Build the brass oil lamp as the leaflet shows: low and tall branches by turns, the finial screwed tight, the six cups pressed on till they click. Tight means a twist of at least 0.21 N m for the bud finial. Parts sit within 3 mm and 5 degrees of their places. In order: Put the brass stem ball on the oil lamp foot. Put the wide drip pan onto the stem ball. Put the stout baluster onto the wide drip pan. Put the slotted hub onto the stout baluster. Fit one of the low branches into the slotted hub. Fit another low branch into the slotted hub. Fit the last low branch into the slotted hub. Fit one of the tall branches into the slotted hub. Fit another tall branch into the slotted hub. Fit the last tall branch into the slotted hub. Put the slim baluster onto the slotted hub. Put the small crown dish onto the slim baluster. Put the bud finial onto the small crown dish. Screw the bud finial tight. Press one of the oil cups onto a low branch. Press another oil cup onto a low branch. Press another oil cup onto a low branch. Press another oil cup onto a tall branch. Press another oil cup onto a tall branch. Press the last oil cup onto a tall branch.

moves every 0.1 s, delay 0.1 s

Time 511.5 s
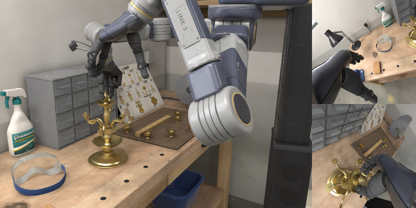C517 R448573522496599484521517596036t515521625i524572626m507572625r490540566l479539559e498516558 L475535424500600500596500473096t515512623i521394624m504394625r487393622l472396602e526547383

hold
hold
R502500500500499500500
R502500498499493500500
R502500496499486500500
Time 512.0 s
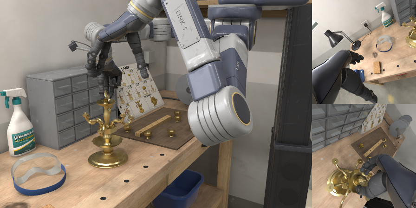C517 R448573522497599484520517597036t515521625i524572626m507572625r490540566l479539559e498516559 L475535424500600500596500473096t515512623i521394624m504394625r487393622l472396602e526547383

R502499497500478500500
R501499499500471500500
R501499501500471500500e504493517
R502499501500474500500
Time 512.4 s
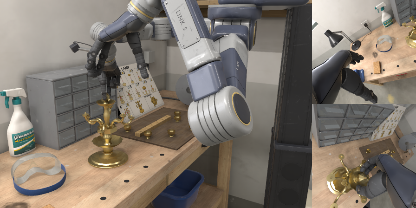C517 R448573520503599483484517597036t515521625i524572626m507572625r490540566l479539559e499514564 L475535424500600500596500473096t515512623i521394624m504394625r487393622l472396602e526547383

R502499501500481500500
R501499501499489500500
R501499500499495501500
R501499500500498501500
